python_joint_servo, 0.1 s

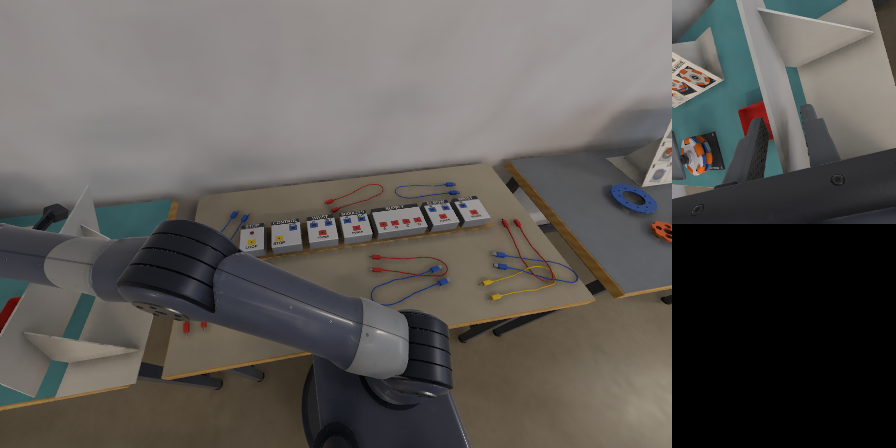R joints -70 62 31 -18 53 84, 375 704 282, 43 45 -79, -1 -87 -50, 32. Torso joints 574. Base. Head -10 54. Camera 12 143 770, 58 -10 -81, -18 -98 0
arm.servo_j([-1.222, 1.079, 0.546, -0.318, 0.918, 1.469])
arm.gripper.move(0.032)
torso.move(0.574)
base.move(0.000, 0.000, 0.000)
head.move(-0.176, 0.943)

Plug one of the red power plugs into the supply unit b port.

arm.servo_j([-1.227, 1.035, 0.584, -0.320, 0.925, 1.473])
head.move(-0.174, 0.943)
